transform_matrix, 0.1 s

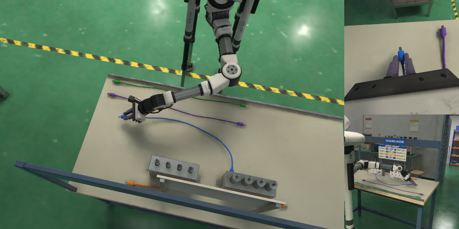R 823 -351 913, 19 -72 -66, -96 -27 1, 16. Base. Camera 1310 -17 2149, -40 -8 -91, -22 98 1
matrix: 0.188 -0.963 0.194 0.823 -0.634 -0.269 -0.725 -0.351 0.750 0.013 -0.661 0.913; gripper: 0.016
base: 0.000 0.000 0.000

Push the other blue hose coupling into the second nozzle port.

matrix: 0.283 -0.913 0.294 0.828 -0.599 -0.407 -0.689 -0.321 0.749 0.019 -0.662 0.936; gripper: 0.000
